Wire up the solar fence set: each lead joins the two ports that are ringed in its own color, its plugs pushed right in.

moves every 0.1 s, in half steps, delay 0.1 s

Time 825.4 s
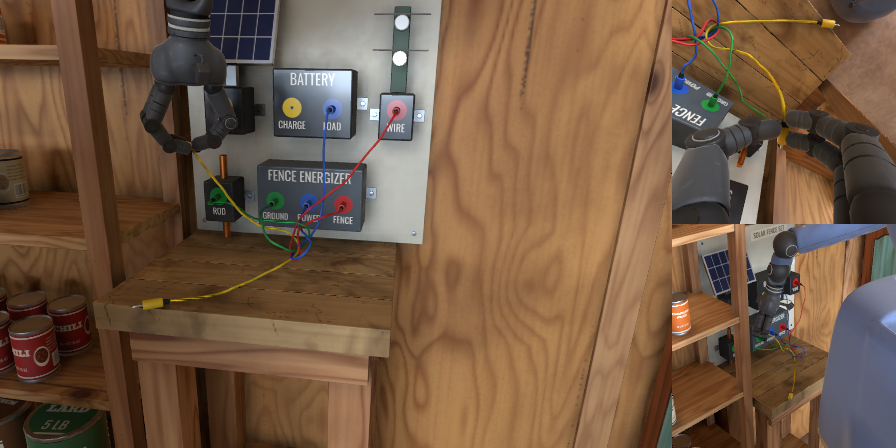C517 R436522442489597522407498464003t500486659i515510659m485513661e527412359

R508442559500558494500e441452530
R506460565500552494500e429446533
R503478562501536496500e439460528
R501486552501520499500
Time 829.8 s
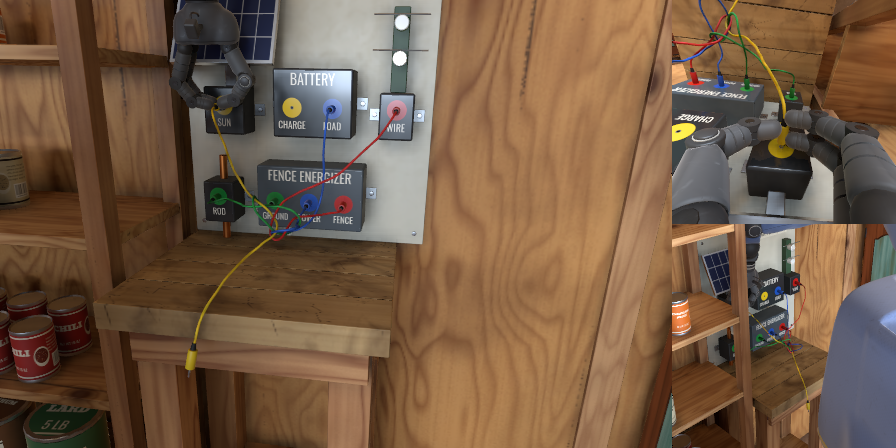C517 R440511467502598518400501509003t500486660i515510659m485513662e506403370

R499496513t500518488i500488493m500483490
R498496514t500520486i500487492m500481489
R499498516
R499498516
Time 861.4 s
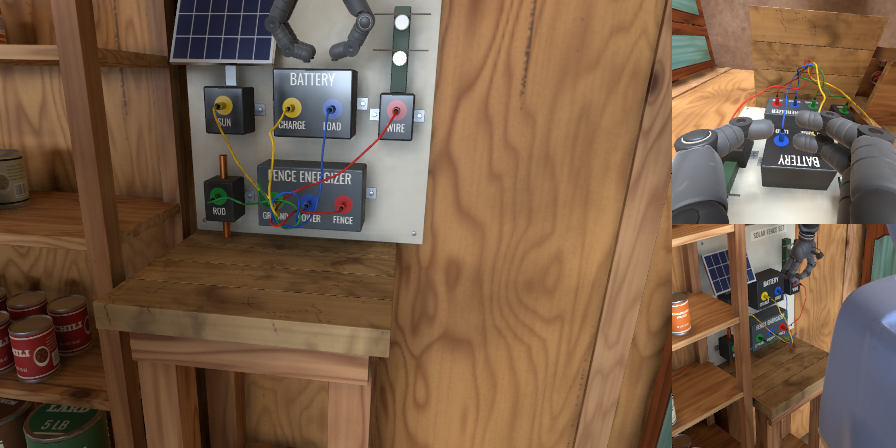C517 R489487434503598521401501513023t500477659i515522660m485522660e541383323

R491472457
R495488479
hold
hold
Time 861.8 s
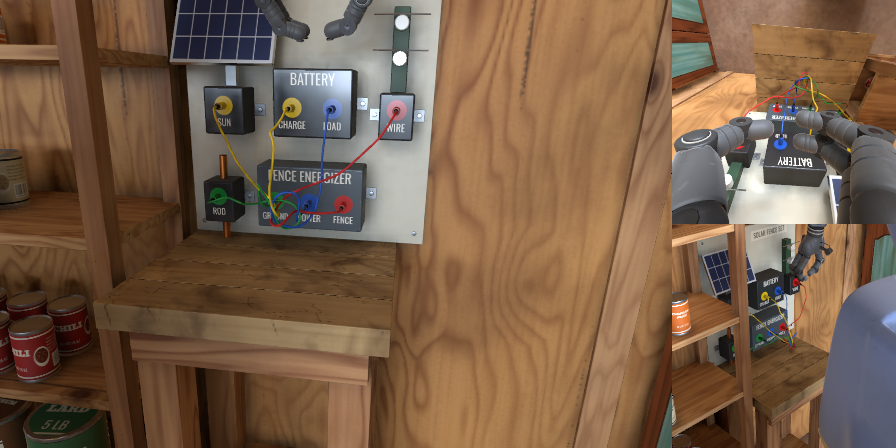C517 R488484428503598521401501513023t500477659i515522660m485522660e542381319

R496496499
hold
hold
hold
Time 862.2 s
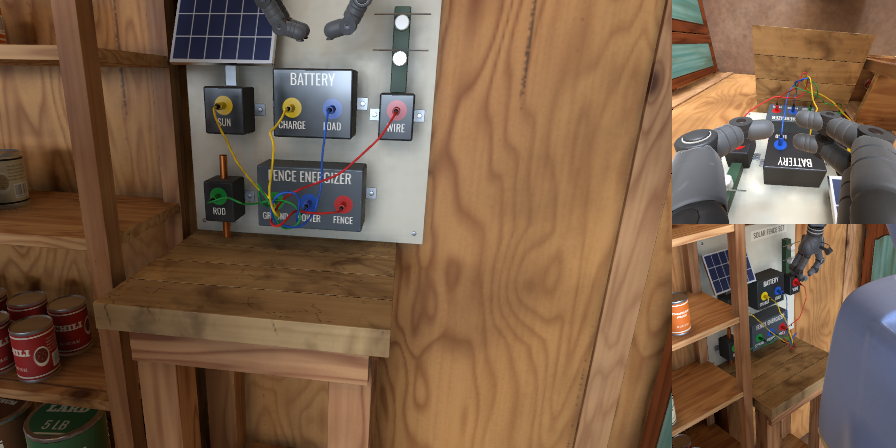C517 R488484428503598520401501513023t500477659i515522660m485522660e542380319

R497498497
hold
hold
hold
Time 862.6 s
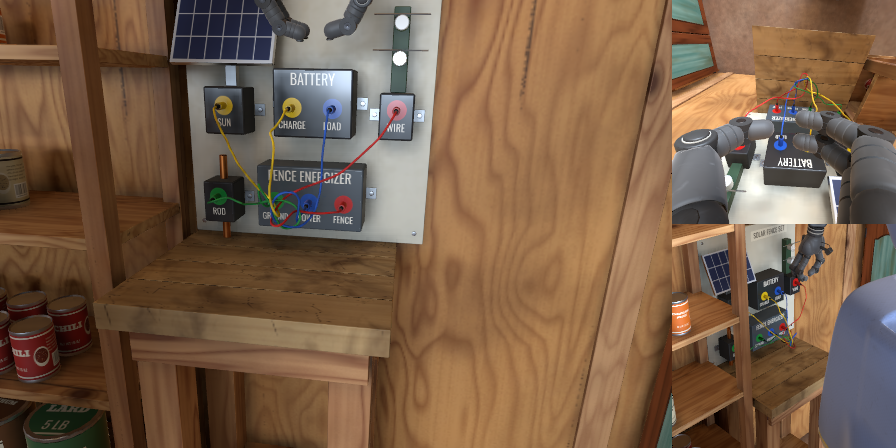C517 R488484428503598520401500513023t500477659i515522660m485522660e542380319

hold
hold
hold
hold
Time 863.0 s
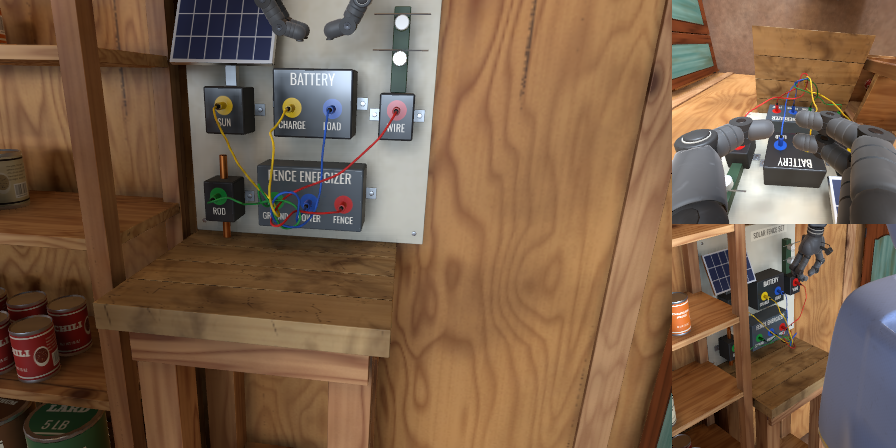C517 R488484428503598520401500513023t500477659i515522660m485522660e542380319

done
